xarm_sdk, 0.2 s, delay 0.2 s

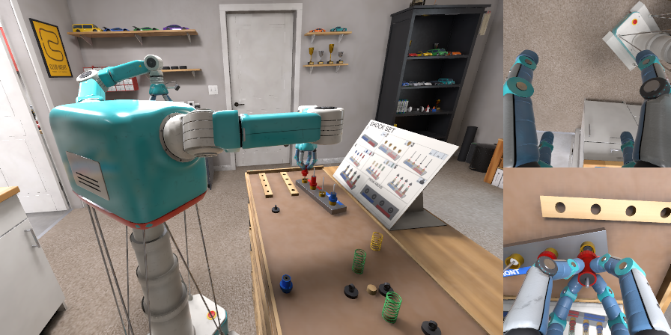R 519 -358 965, -1 -1 -100, 100 -6 -1, 14, tips 0 -14 122, 14 0 122, 0 14 122, -14 0 122. L 368 328 1179, -1 0 -100, 0 -100 0, 126, tips 0 73 123, 73 0 123, 0 -73 123, -73 0 123. Base. Camera -344 -677 1327, 77 52 -37, 55 -83 -4
right.set_servo_cartesian([519.3, -357.8, 964.8, -179.7, 0.4, 86.6])
right.set_gripper_position(93)
right.move_thumb(0.0, -13.5, 121.5)
right.move_index(13.5, 0.0, 121.6)
right.move_middle(0.0, 13.6, 121.5)
right.move_ring(-13.5, 0.0, 121.6)
left.set_servo_cartesian([368.1, 328.0, 1179.3, 179.9, 0.7, 0.0])
left.set_gripper_position(850)
left.move_thumb(0.0, 72.7, 123.1)
left.move_index(72.8, 0.0, 123.1)
left.move_middle(0.0, -72.8, 123.1)
left.move_ring(-72.8, 0.0, 123.1)
base.move(0.0, 0.0, 0.0)

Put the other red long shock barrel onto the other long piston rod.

right.set_servo_cartesian([520.1, -357.9, 951.4, -179.8, 0.4, 86.5])
right.set_gripper_position(0)
right.move_thumb(0.0, -3.1, 116.4)
right.move_index(-2.1, 0.0, 112.4)
right.move_middle(0.0, -1.8, 113.1)
right.move_ring(2.1, 0.0, 112.4)
left.set_servo_cartesian([367.8, 328.1, 1179.4, 179.9, 0.7, 0.0])
base.move(0.1, 0.0, 0.0)
